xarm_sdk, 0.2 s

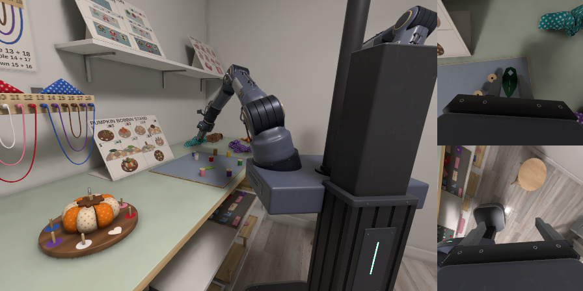R 408 -368 371, 0 0 -100, 0 -100 0, 110. L 701 391 127, 35 37 -86, 73 -68 0, 32. Base. Camera -573 421 378, 97 -12 -23, -11 -99 3
right.set_servo_cartesian([407.8, -368.4, 371.3, -180.0, 0.2, 0.0])
right.set_gripper_position(850)
left.set_servo_cartesian([701.0, 390.7, 126.8, 179.7, -30.4, 47.4])
left.set_gripper_position(250)
base.move(0.0, 0.0, 0.0)

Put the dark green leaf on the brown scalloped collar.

right.set_servo_cartesian([408.0, -368.3, 371.4, -180.0, 0.1, 0.0])
left.set_servo_cartesian([656.0, 410.8, 152.2, 180.1, -30.0, 41.7])
left.set_gripper_position(0)
